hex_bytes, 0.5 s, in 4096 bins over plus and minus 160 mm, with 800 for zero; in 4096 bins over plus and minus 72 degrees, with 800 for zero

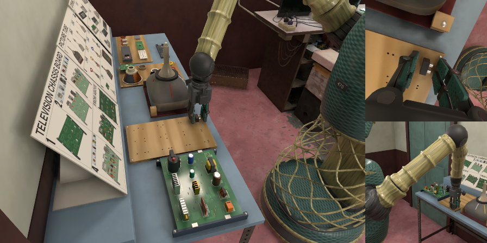R 72 635 773, -1 100 0, 96 1 26, 39. Camera 658, 1 65 76, 100 -2 0

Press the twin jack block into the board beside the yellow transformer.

7FC7FE7FA8057FD800FEF
